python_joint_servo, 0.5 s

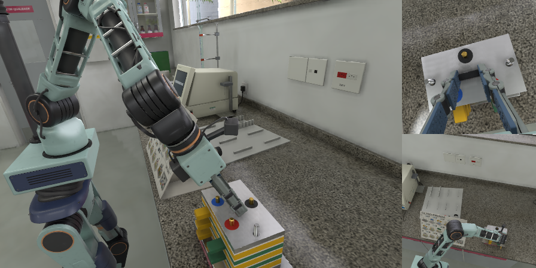R joints 35 38 -33 95 60 55 -99, 433 -444 170, 48 2 -87, 1 -100 -1, 35. Torso joints 450. Base. Camera 268 -787 498, 27 87 -41, 95 -32 -7
arm.servo_j([0.615, 0.655, -0.582, 1.661, 1.048, 0.952, -1.733])
arm.gripper.move(0.035)
torso.move(0.450)
base.move(0.000, 0.000, 0.000)

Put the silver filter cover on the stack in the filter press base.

arm.servo_j([0.614, 0.656, -0.583, 1.661, 1.046, 0.950, -1.732])
arm.gripper.move(0.050)
